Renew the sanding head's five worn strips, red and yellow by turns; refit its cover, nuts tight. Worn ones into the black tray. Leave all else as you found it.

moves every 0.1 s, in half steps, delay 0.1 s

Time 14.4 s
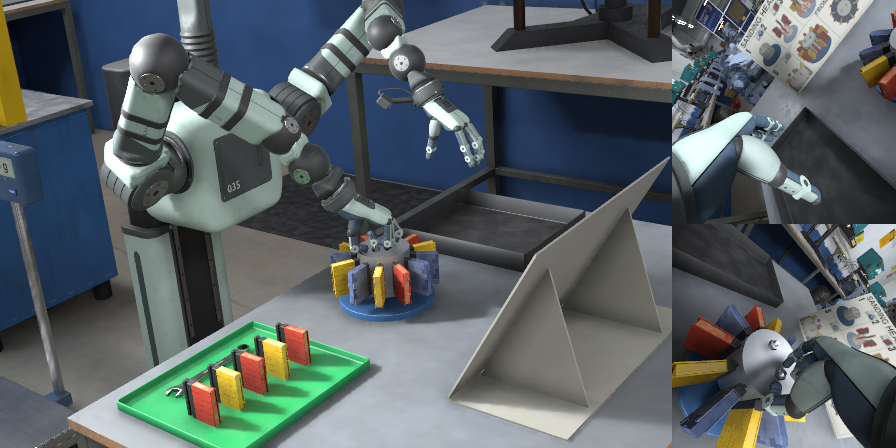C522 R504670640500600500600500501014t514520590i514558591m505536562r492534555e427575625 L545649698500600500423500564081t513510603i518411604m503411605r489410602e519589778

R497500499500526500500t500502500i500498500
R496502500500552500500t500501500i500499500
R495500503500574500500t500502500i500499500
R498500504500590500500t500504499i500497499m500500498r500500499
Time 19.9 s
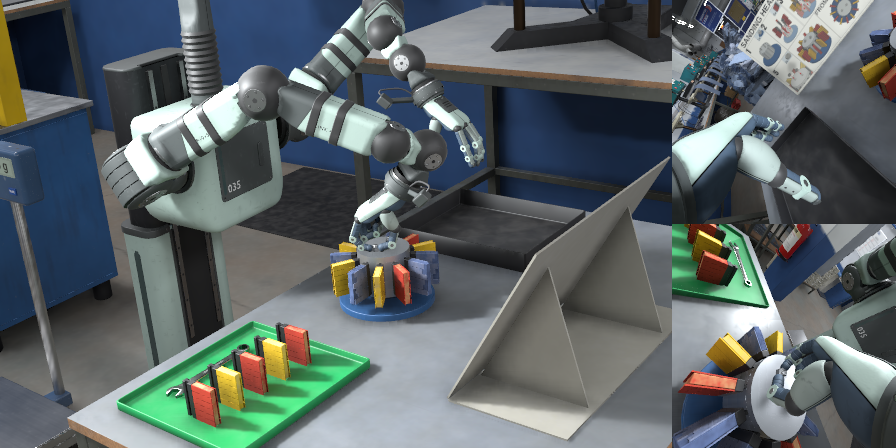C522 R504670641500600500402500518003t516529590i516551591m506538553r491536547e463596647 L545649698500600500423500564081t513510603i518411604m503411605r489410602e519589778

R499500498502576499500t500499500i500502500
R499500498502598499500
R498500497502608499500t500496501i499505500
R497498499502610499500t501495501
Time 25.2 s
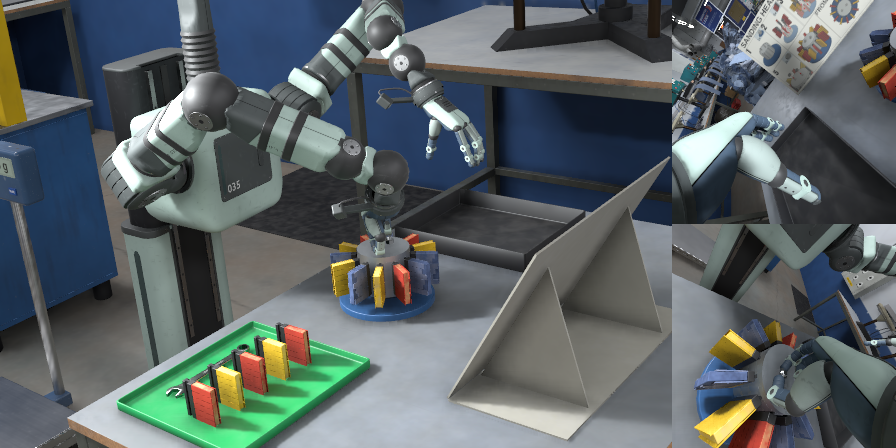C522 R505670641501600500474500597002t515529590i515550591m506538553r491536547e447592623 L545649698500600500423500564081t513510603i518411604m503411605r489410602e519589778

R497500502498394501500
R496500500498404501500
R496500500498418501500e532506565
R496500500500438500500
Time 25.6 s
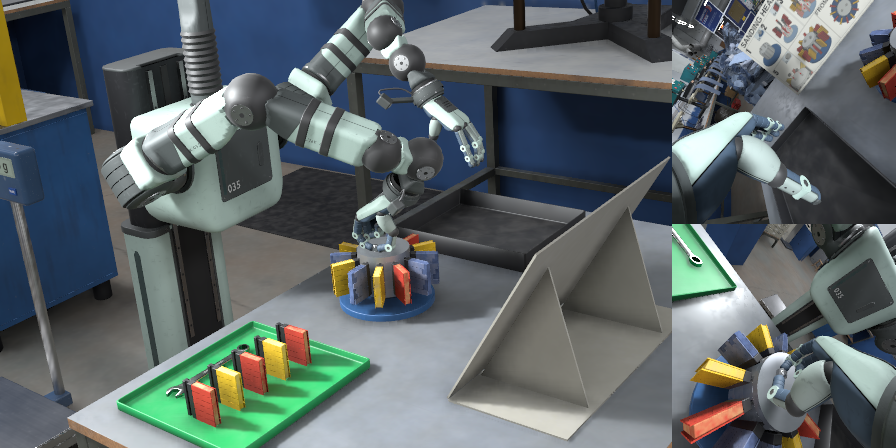C522 R505670641500600500414500551002t515529590i515550591m506538553r491536547e460597637 L545649698500600500423500564081t513510603i518411604m503411605r489410602e519589778

R496500500500454500500
R496500500499474498500t500502499i501497498
Rt500502500i501498499m500500501r500499501
R497500499500500500500m500500502r500499502
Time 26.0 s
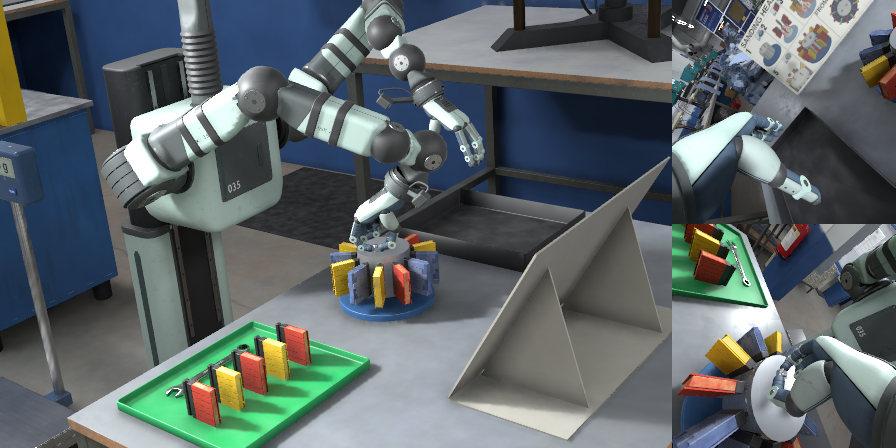C522 R504670641500600500402500518003t515528590i515550591m506538553r491536547e463596647 L545649698500600500423500564081t513510603i518411604m503411605r489410602e519589778

Ri500498499
Rm500500502
Rt500502499r500500501
Rt500501500i500499500m500499500
R496500500500502500500t500499500i501500500m500500499r500500499
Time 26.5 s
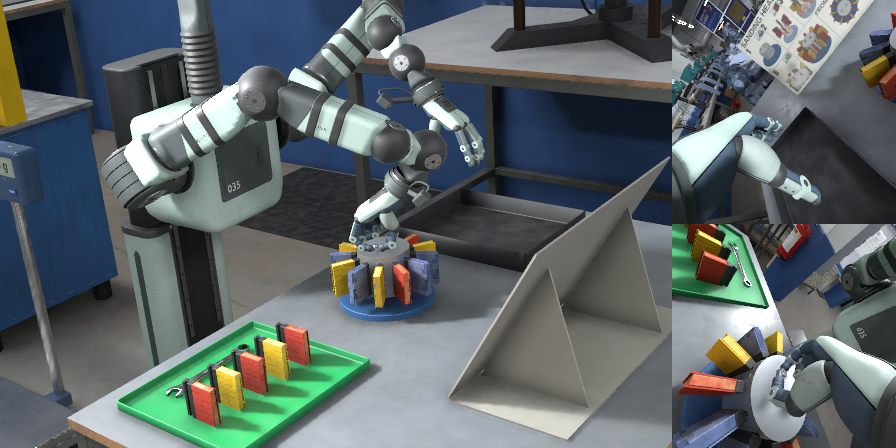C522 R504670641500600500402500518003t515528590i515550591m506537555r491535549e463596647 L545649698500600500423500564081t513510603i518411604m503411605r489410602e519589778

R496500500500518500500i500501500r500500499
R497500499500542500500t500499500i500501500
R499500498502570499500t500499500i500502500
R499500498502594499500t500497500i500503500
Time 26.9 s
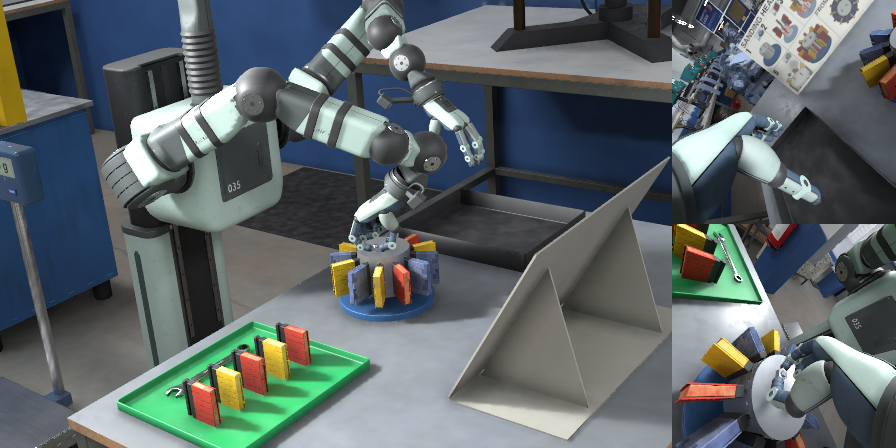C522 R504670641500600500405500532005t515527590i515551591m506537555r491535548e462596643 L545649698500600500423500564081t513510603i518411604m503411605r489410602e519589778

R499500498502606499500t500494501i500505500
R499498498502608499500t500494501i500505500
R499498498502608499500i499505500
R496500498502608499500t500497500i500501500
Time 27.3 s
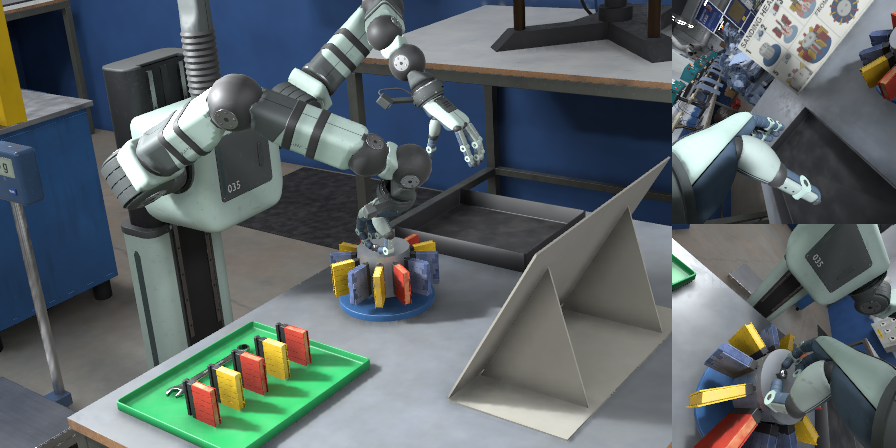C522 R505670641500600500453500588011t514523591i515556591m506537554r491535548e452594627 L545649698500600500423500564081t513510603i518411604m503411605r489410602e519589778

R496500498502608499500
R496500498502608499500t500498500i499501501m500499505r500499504
R496500498502608499500t500503499i499499500m500499507r500499507
R496500498502608499500t501506499i500497499m500500504r500499504
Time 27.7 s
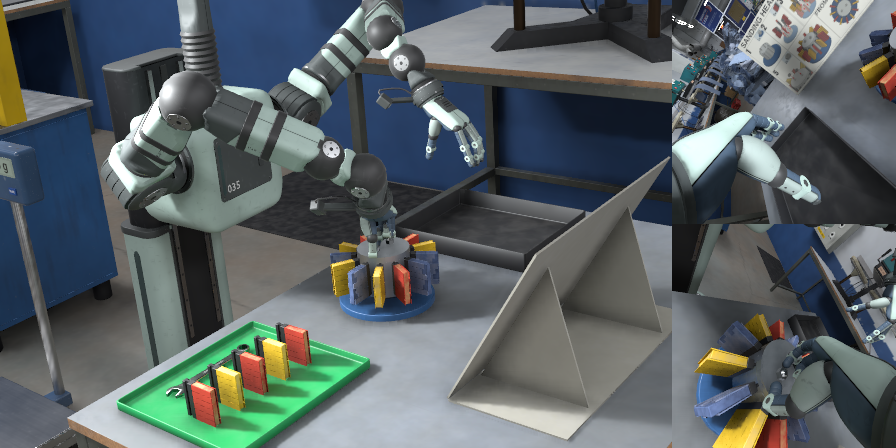C522 R505670640500600500531500595014t514520590i515557591m506537556r492535549e435588616 L545649698500600500423500564081t513510603i518411604m503411605r489410602e519589779

R499500498502610499500t501507499i501495499m500500498r500501498
R500498500500610500500t500506499i500496499m500500497r500500498e471472511
R498498501500608500500t500502500i500498500m500500497r500500498
R497498499499608498500t500495501i499505502m500500505r500499504
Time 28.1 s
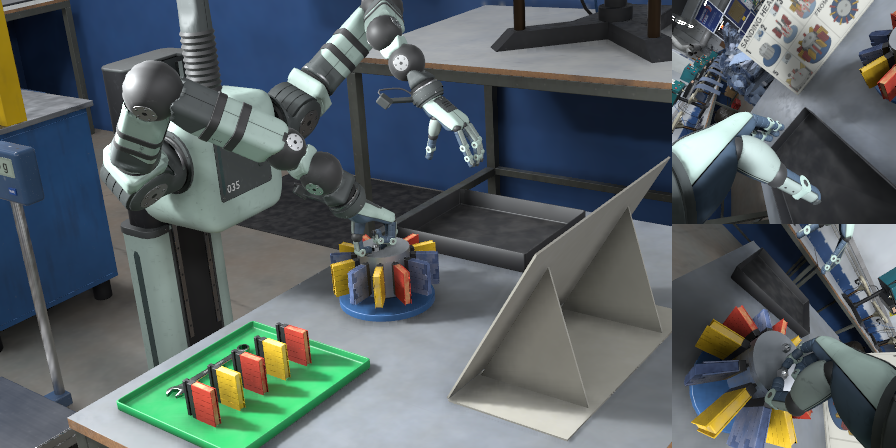C522 R504671640499600500591501542005t515527589i515553590m506537558r492535551e424583616 L545649697500600500423500564081t513510603i518411604m503411605r489410602e519589778

R497498499501608497500t500493502
R497500502502606499500t500495501i499506502
R498500501502606499500i499504502
R499500503500608500500
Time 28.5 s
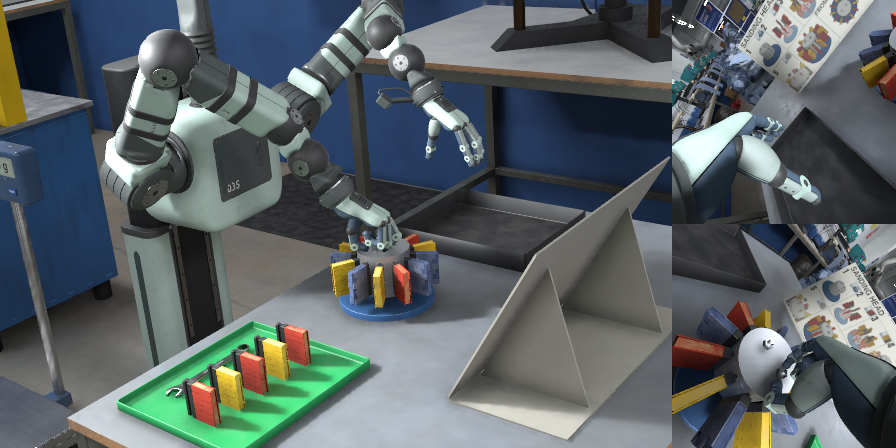C522 R504670640500600500594500465012t514522590i514557591m506536562r492534555e432574632 L544649698500600500423500564081t513510603i518411604m503411605r489410602e519589778

R499502503500610500500
R498502501502610499500
R497502502502590499500
R497502502503560501500e540532522
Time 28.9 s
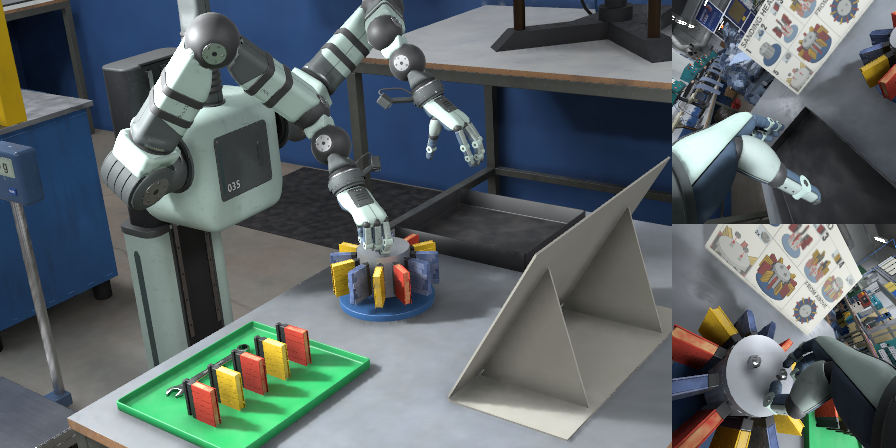C522 R504670640501600499540499408013t514521590i514558592m506537563r492534555e446575653 L545649698500600500423500564081t513510603i518411604m503411605r489410602e519589778

R497502502503532501500i500500501
hold
hold
R497504502501500502500t500501500
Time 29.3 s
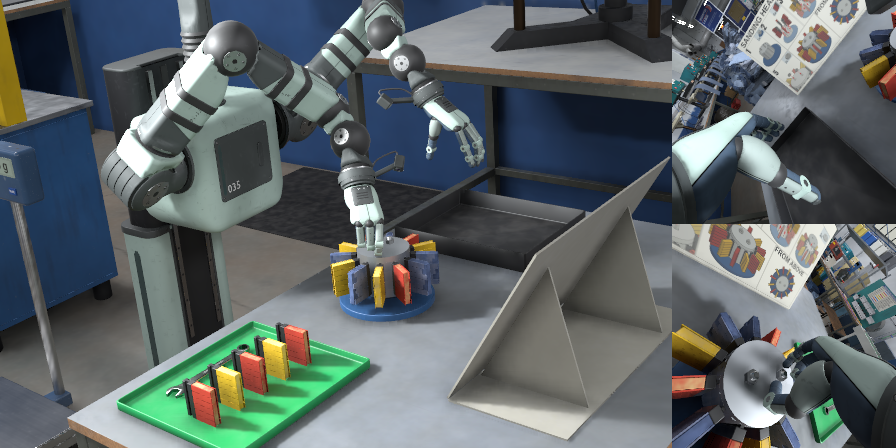C522 R504670640501600500512499401013t514521590i514558592m506537563r492534555e451578657 L545649698500600500423500564081t513510603i518411604m503411605r489410602e519589778

hold
Ri500499500
R497504502503494501500t500503500i500495500
R497504502503486501500t500504500
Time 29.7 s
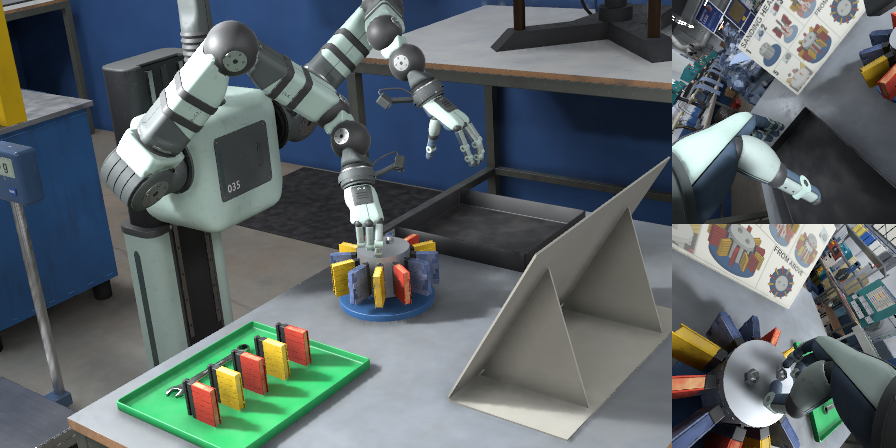C522 R504670640501600499511499401012t514522590i514558592m506537563r492534555e451579657 L545649698500600500423500564081t513510603i518411604m503411605r489410602e519589778

R498502504501482502500i501495500
R498502504501484502500i501495500
R499502503503484501500t500502500i500499500
R499502503503482501500t500502500i500500499
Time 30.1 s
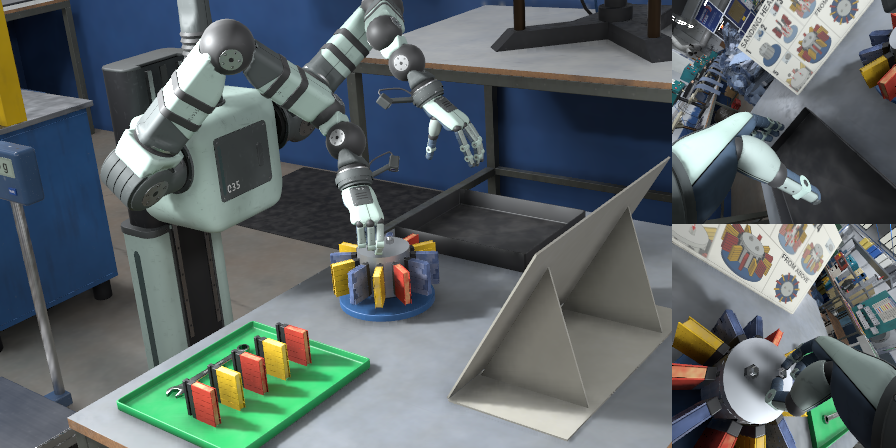C522 R504670640500600499521499402007t515526590i515554592m506537563r492534555e450577656 L545649698500600500423500564081t513510603i518411604m503411605r489410602e519589778

R498502501500470500500t500502500
R497502499500452500500t500502500i500501500
R496500498500428500500t500502500
R498500497500408500500t500503500e448488415
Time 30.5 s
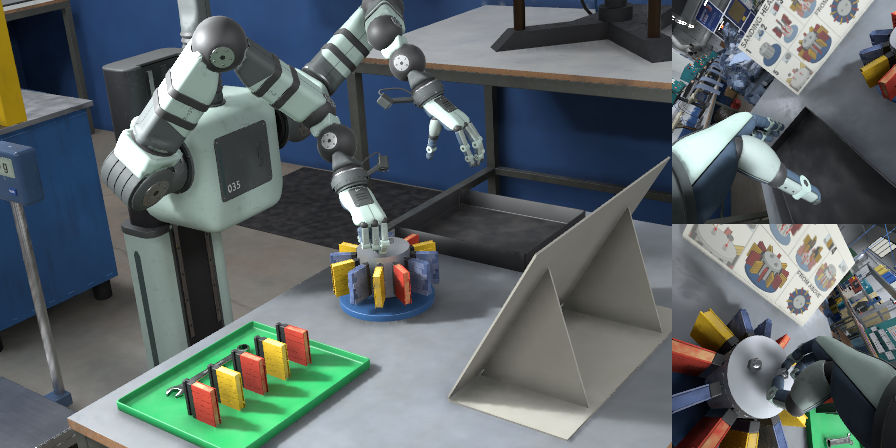C522 R504670641500600499543499410004t515528590i515554591m506537563r492534555e446575652 L545649698500600500423500564081t513510603i518411604m503411605r489410602e519589778

R499500498500398500500t500498500
R498500497500396500500t500501499i500498499m500500499r500500499
R498500497500398500500t500503498i501495499m500500497r500500498
R499500498500398500500t500505497i501495498r500500497
